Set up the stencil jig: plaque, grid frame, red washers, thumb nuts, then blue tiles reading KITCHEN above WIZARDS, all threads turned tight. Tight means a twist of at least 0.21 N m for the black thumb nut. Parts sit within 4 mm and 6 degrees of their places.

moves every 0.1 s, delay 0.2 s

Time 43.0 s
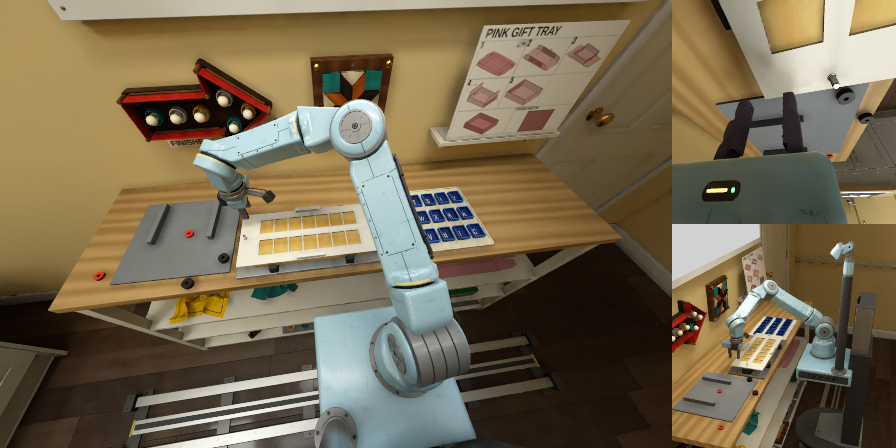C553 R434633357499600500513501401036e514561349

B501562499
B500558500
B500552500
B500544500
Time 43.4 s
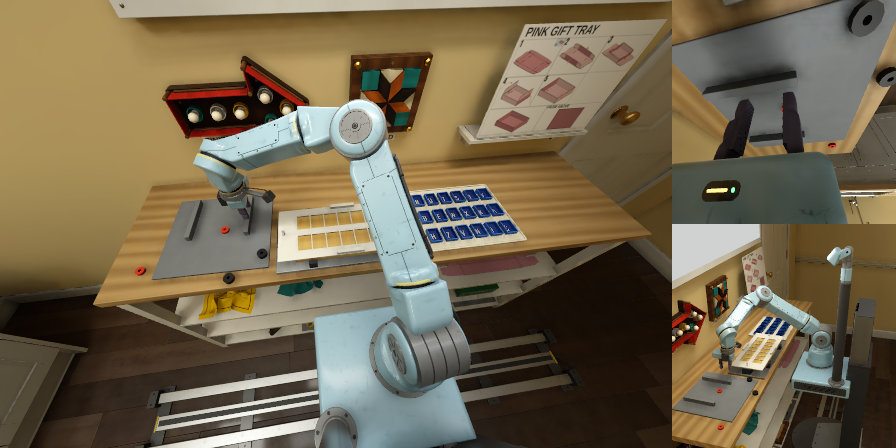C553 R435633357499600500513501401036e514561348

B500535500
B500525500
B500515500
hold
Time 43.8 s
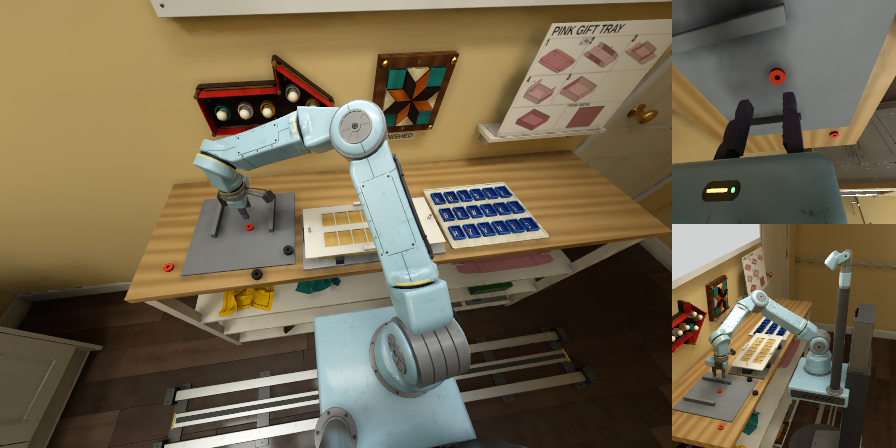C553 R435633357499600500513501401036e514561348

hold
hold
hold
hold
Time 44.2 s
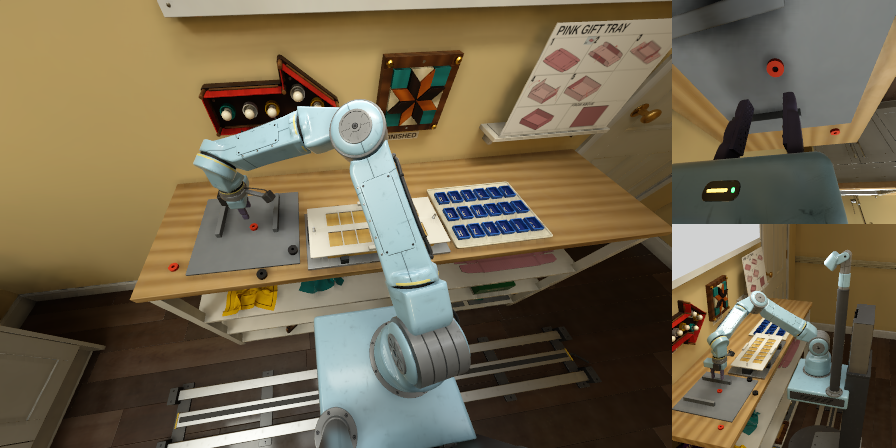C553 R434633357499600500513501401036e513561349

R500513499
R499526499500500499500
R499530499
R499523498500499499500
R500513499500499500500
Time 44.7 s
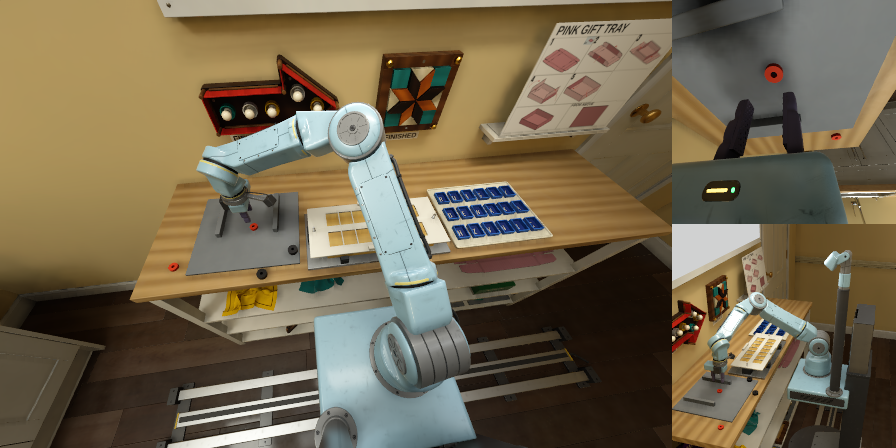C553 R434639357499600500513501401036e512564350

R500505500
hold
hold
R500507500
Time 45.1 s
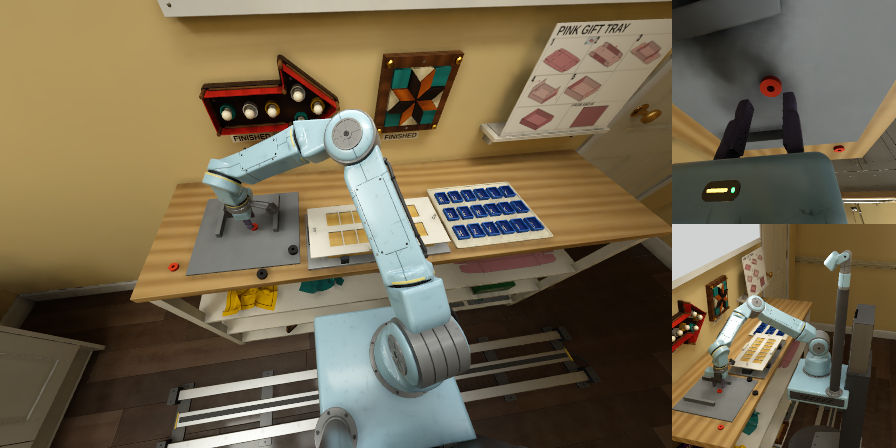C553 R434645357500600500514500401036e511567351

R500514501
R500516501499501500500e500512507
R500513500499501500464
R501508500
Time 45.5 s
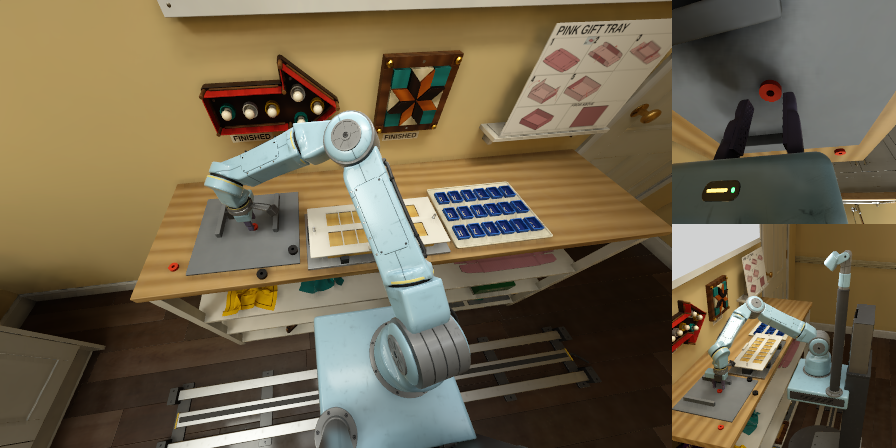C553 R434649357500600500514500401036e511570353

hold
hold
R500498500
R500489500
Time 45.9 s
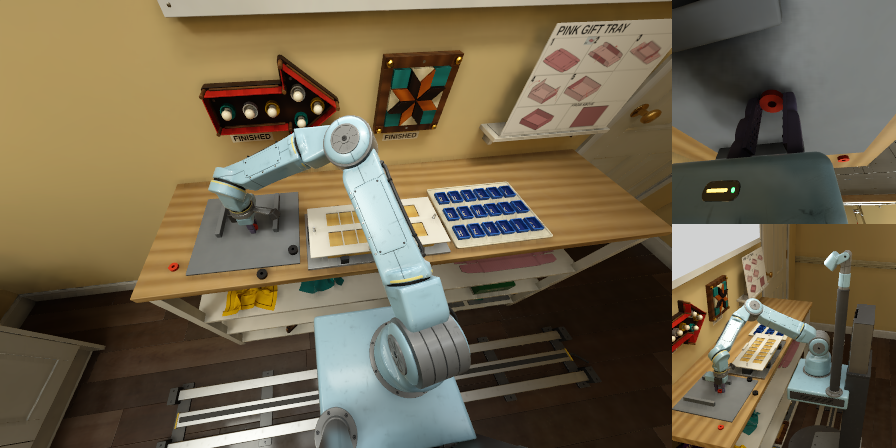C553 R434652357500600499513499401025e510571354

R500476500
R505463499
R513456497e518473489
R530464494e532473492
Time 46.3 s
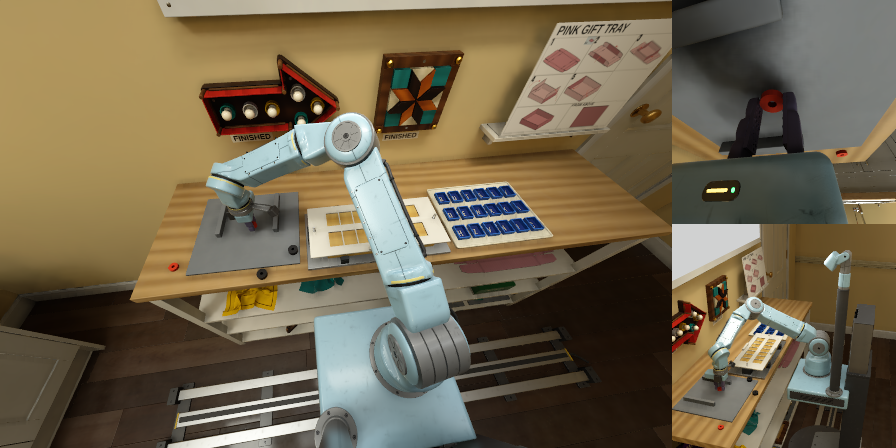C553 R434647357500600500514500401025e511568352

R545480491e544475494
R555492489e550477494
R556498488e550480492
R557501489e550482490
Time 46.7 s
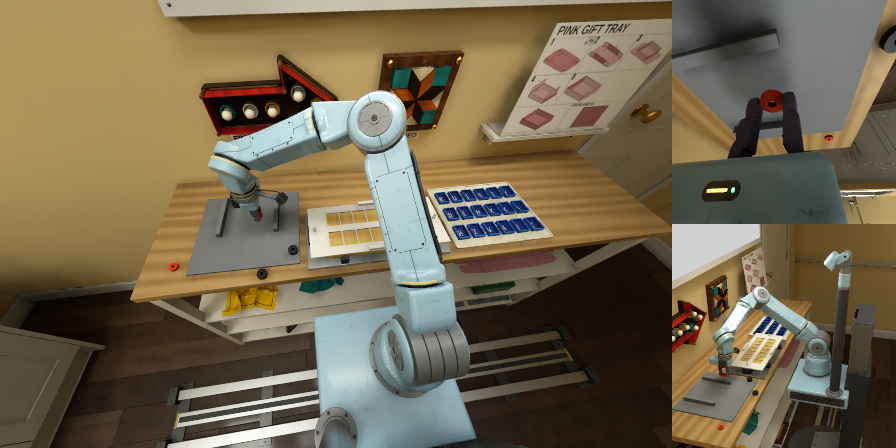C553 R446633354500600500513500401025e524556348

R557501489e550483487
R553500489e546485485
R547501490500500500500e540488485
R532506493
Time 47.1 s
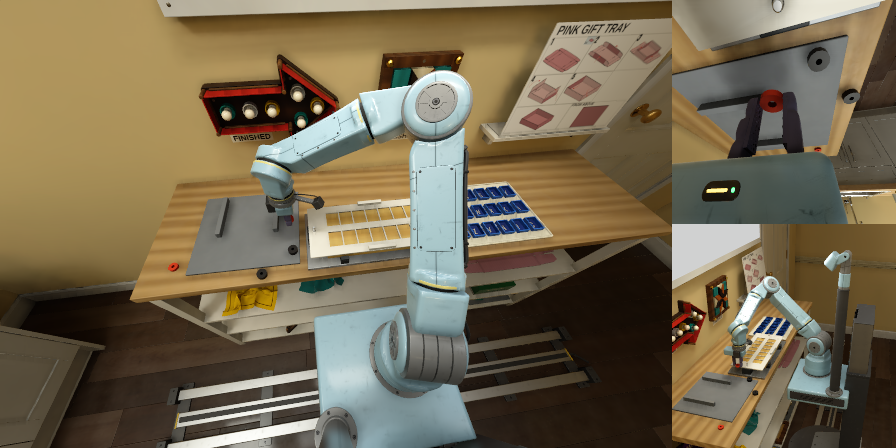C553 R474632349499600500513500401025e550546342

R517511497
R506509499
hold
hold
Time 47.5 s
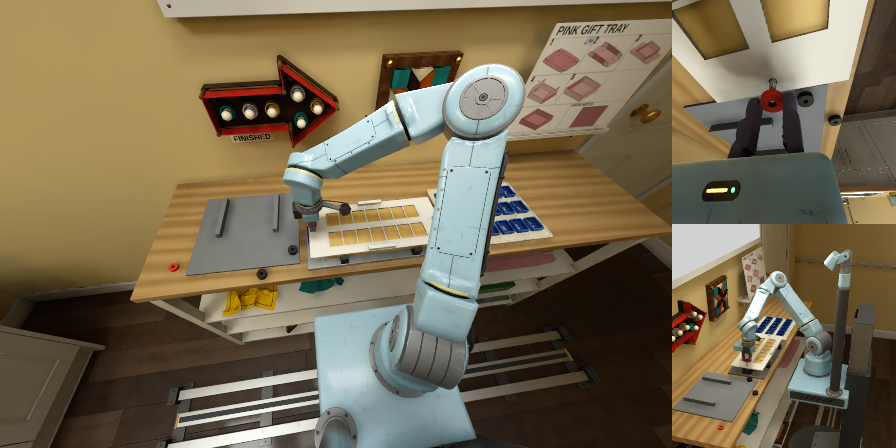C553 R486635346500600500513500401025e558545340

hold
R499501501
R499503502501500500500
R499507502
R500509500
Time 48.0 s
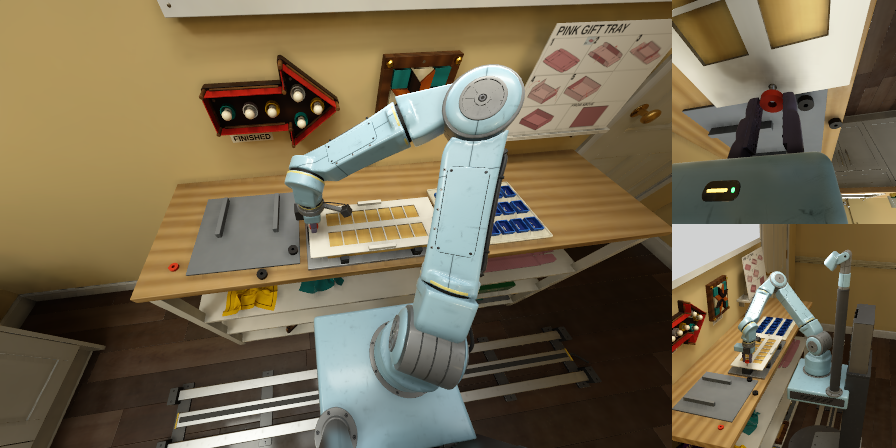C553 R486636347499600500513500401025e557546340

R500510500
R500510500
R500507500
R500504500
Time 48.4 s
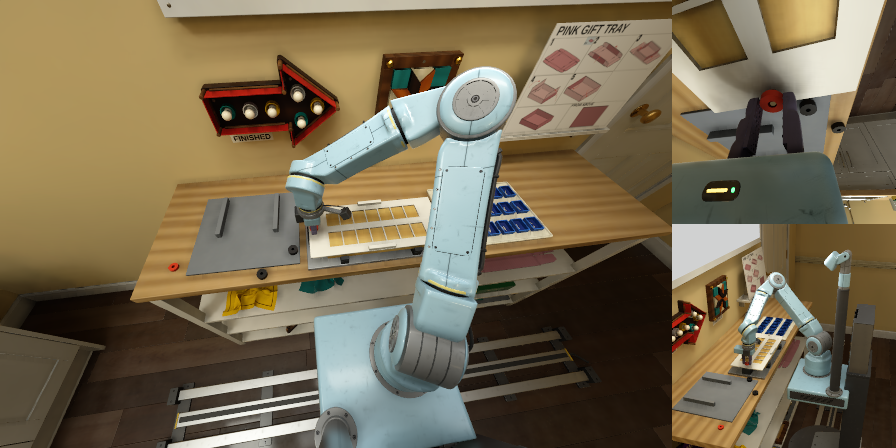C553 R485639347500600501513501401025e556547342

hold
hold
R500500500
hold
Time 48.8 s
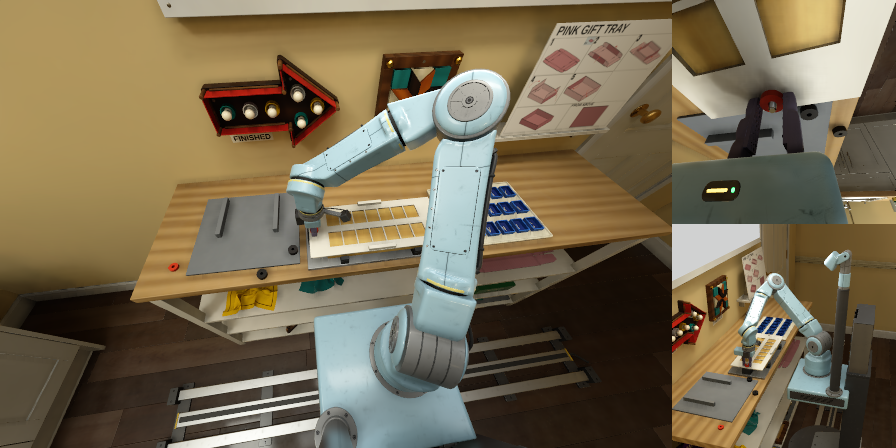C553 R485641347499600501513501401025e556548343

R500500500500500500510
R500500500500500500506
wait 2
R500498500
R500488500
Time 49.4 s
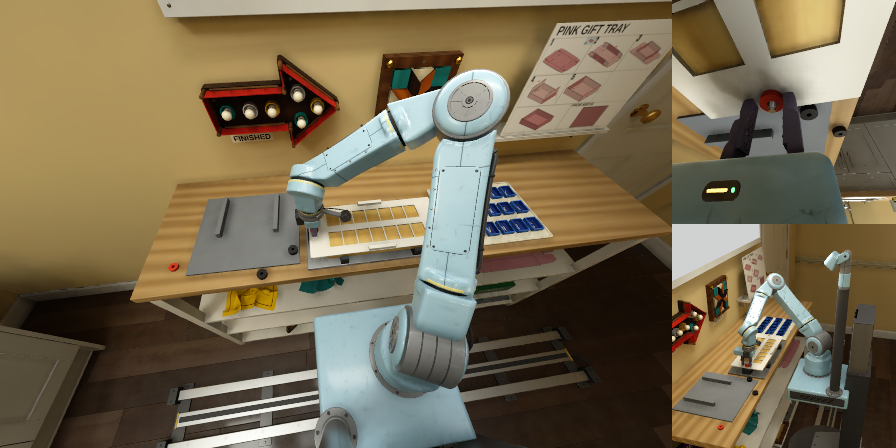C553 R485641347500600501513501401031e556548343

R497477498500500500505
R481477494e490494495
R461484491e472500503
R446492488e456505508
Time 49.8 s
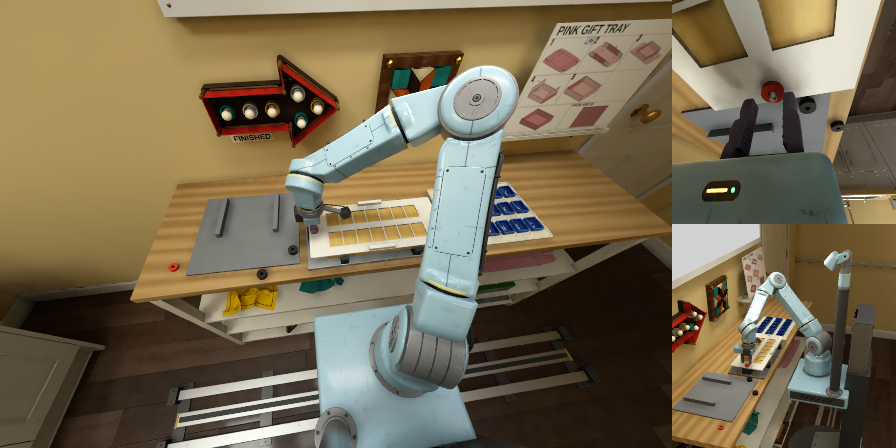C553 R485636347499600501513501401032e556545340

R442497486e448509509
R441500486e446512508
R439501485e445514505
R440501485e445515501
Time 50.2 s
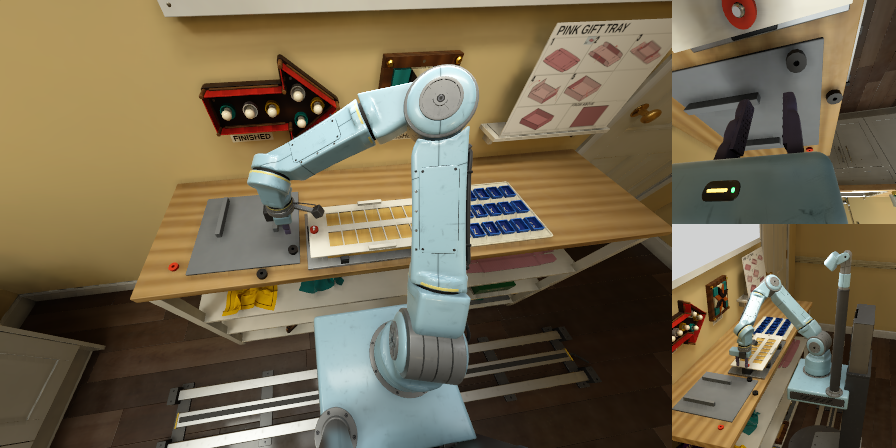C553 R465631342500600501513501401036e540547342

R441501486e447515497
R440501486e446517494
R439501486e446519490
R439501486500500501500e446521486
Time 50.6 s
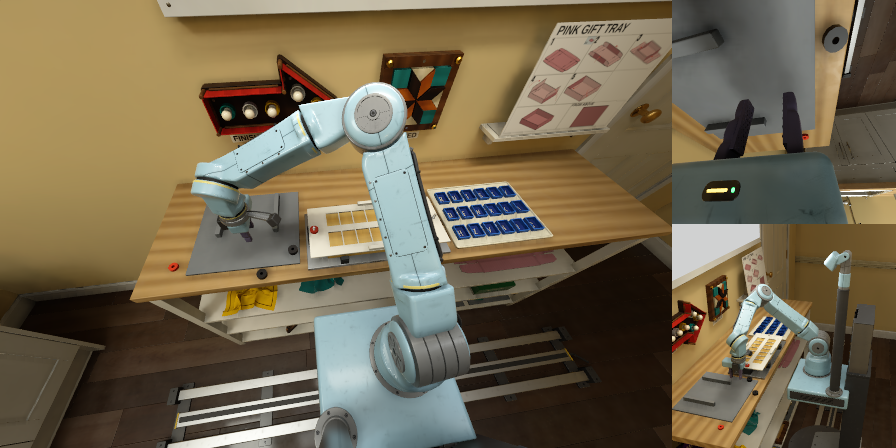C553 R439632335500600500513500401036e515553343

R441500486e448522483
R441500485e447523478
R440501485e447526473
R444504487e450529471
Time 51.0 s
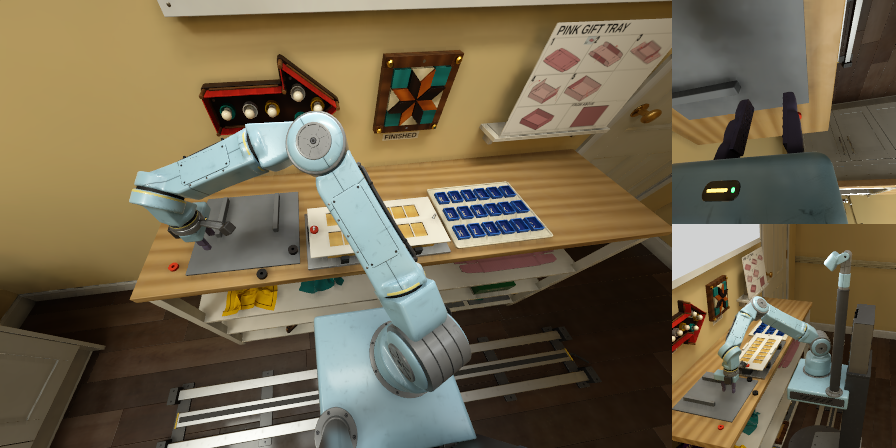C553 R413632329500600500513500401036e492562337

R451507489e455530471
R463517492
R476530495
R488533499
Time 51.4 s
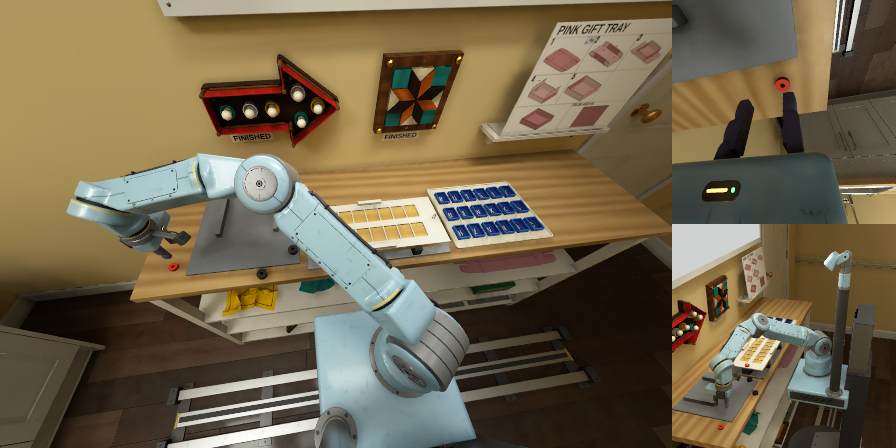C553 R387634322499600500513500401036e467577322

R496527501
R500515500
hold
R500501500
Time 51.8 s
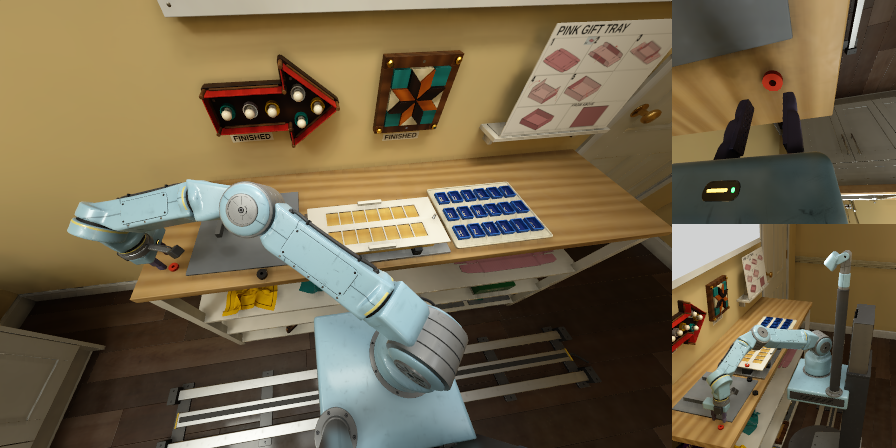C553 R382647321499600500513500401036e463584322

hold
hold
R500505500
R500513500499500500500
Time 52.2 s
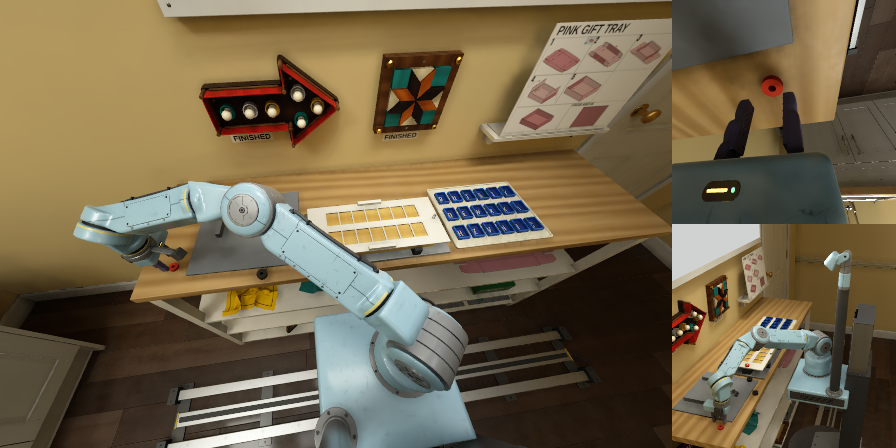C553 R382647321499600500513500401036e464584322

R500517500
R500515500500500500464
R500510500
hold
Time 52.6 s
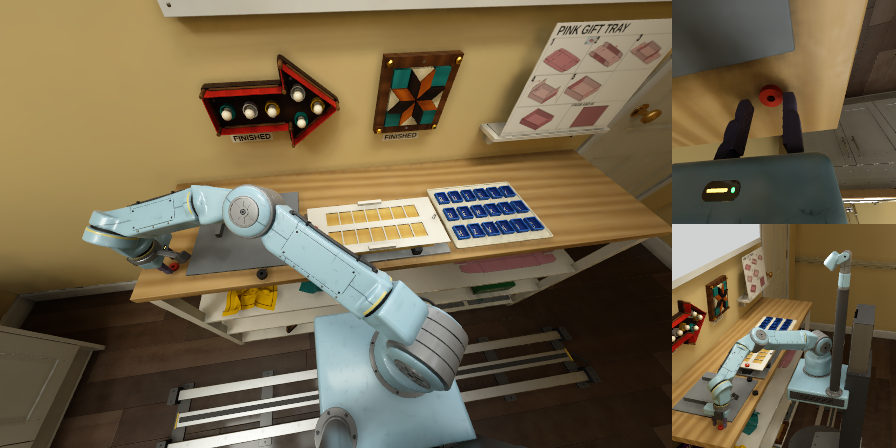C553 R382653321499600499513499401036e463587323

hold
hold
R500491500
R500477500
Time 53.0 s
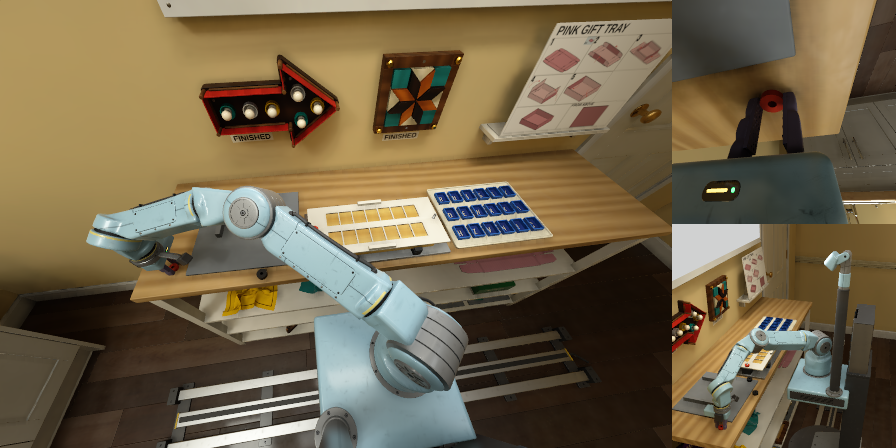C553 R382654321499600500513500401025e463588323

R505460501e507480499
R512449502
R525458505
R539477507
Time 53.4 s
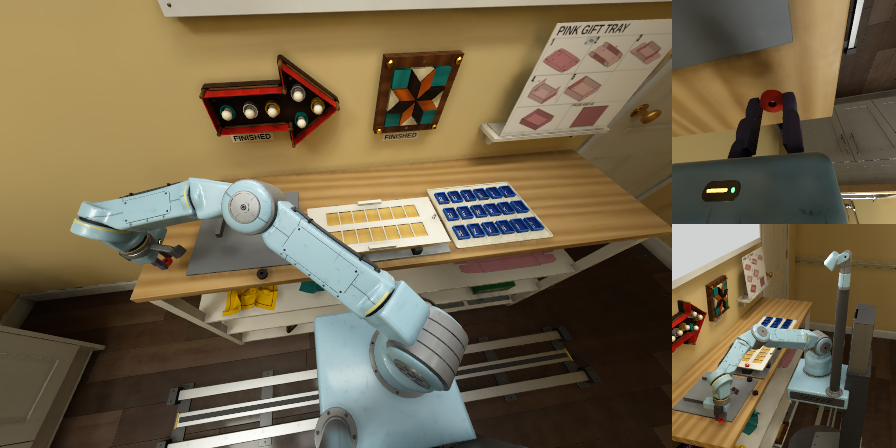C553 R384642322499600500513500401025e465583323

R550490510e546470530
R558496511
R563499512
R565500513e556475523
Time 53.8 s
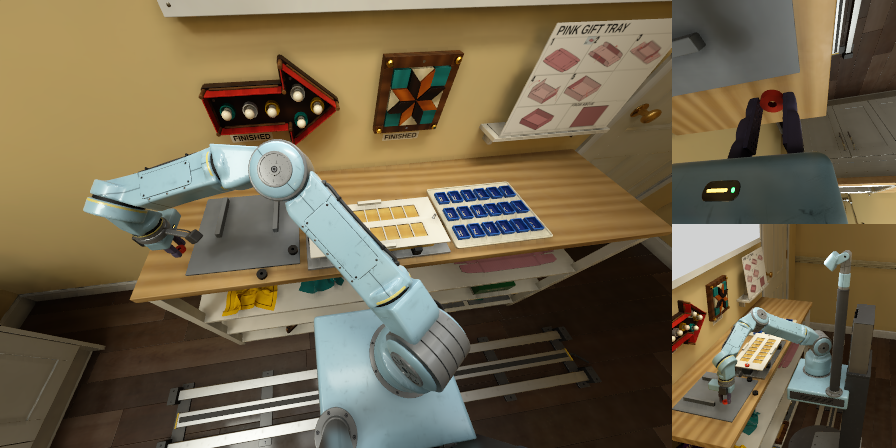C553 R401632325499600500513500401025e479568330

R565501513e556478519
R564501512e556480514
R565500512e557481510
R563500512e556482505
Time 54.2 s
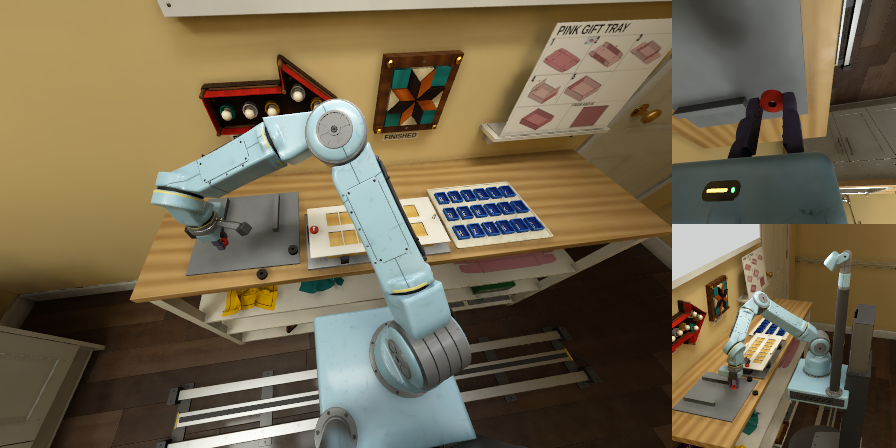C553 R429632330499600500513500401025e503557340

R565500512e558483501
R563500511499500499500e557485498
R564500512e558486494
R565500513e559488490
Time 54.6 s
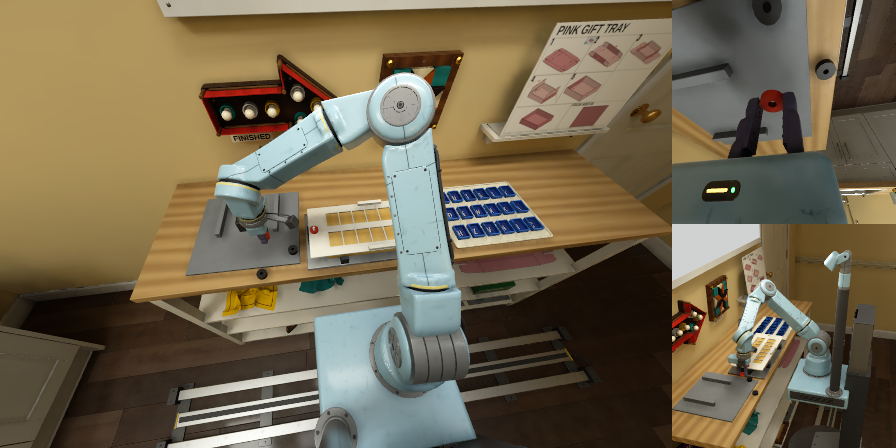C553 R460632336499600500513500401025e534548343

R563501512e558490486
R564500512e558492482
R563500512e557494479
R563500512e556496476
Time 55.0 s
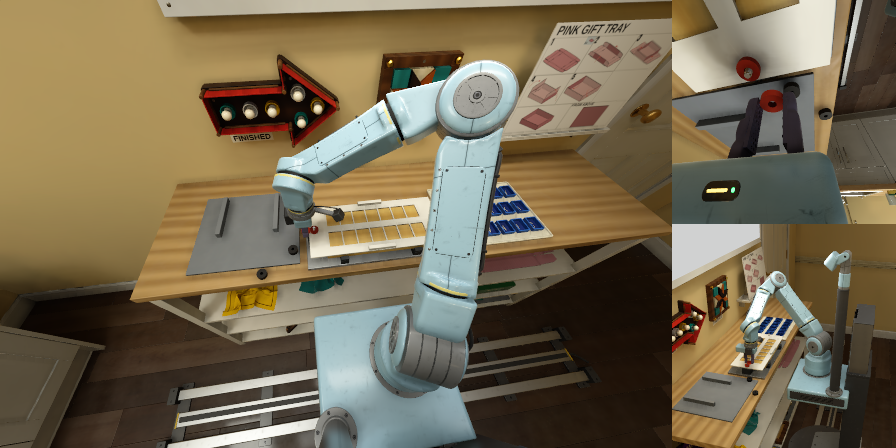C553 R487632342499600499513500401025e560543337

R563500512e554498473
R564500512e552500469
R563500512e548502467
R563500512e545504466
